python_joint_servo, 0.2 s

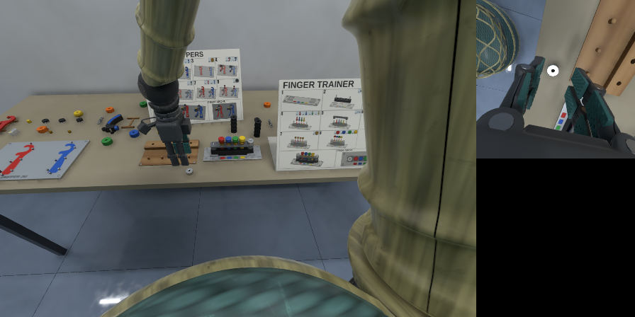R joints 158 -9 24 118 -3 -38 133, 587 26 90, 1 0 -100, 97 -26 1, 42. Torso joints 422. Base. Head -17 46. Camera 127 -23 512, 67 -21 -72, -29 -96 0
arm.servo_j([2.760, -0.159, 0.426, 2.052, -0.044, -0.671, 2.320])
arm.gripper.move(0.042)
torso.move(0.422)
base.move(0.000, 0.000, 0.000)
head.move(-0.299, 0.801)

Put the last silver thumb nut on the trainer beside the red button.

arm.servo_j([2.720, -0.177, 0.430, 2.059, -0.043, -0.617, 2.318])
